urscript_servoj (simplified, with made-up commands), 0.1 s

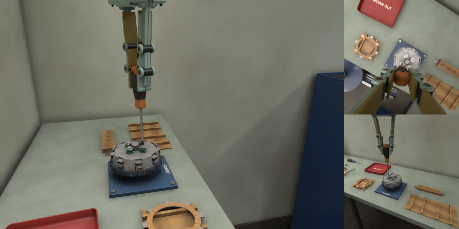R joints 1 31 103 0 47 -63, 774 -9 269, 0 0 -100, 88 -47 0, 31. Torso joints 153. Base. Camera 429 524 395, 42 -85 -32, -90 -44 0
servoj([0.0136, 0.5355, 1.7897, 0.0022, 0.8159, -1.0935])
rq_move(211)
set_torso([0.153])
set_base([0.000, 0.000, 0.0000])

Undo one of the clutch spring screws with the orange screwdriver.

servoj([0.0130, 0.5357, 1.7952, 0.0018, 0.8111, -1.4503])
rq_move(224)
set_base([0.000, 0.000, 0.0001])
